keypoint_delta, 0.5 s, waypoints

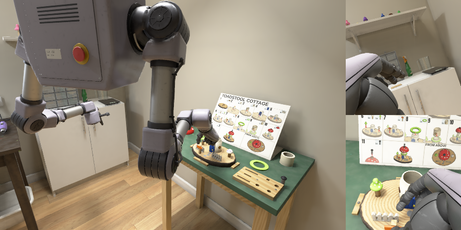R 150 430 837, -30 87 39, 89 11 44, 14, tips 15 26 125, 22 66 125, 5 44 74, -11 40 66, -27 37 59. L -500 420 1182, -6 70 71, 49 64 -59, 96, tips 15 12 123, 26 -105 124, 5 -106 125, -16 -106 122, -40 -102 103. Base. Camera 528, 0 33 95, 100 -1 0

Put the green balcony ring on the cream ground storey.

R502486498496500497504501501t501500500i500500500m500500500r500500500l500500500 L500500500 B500500500
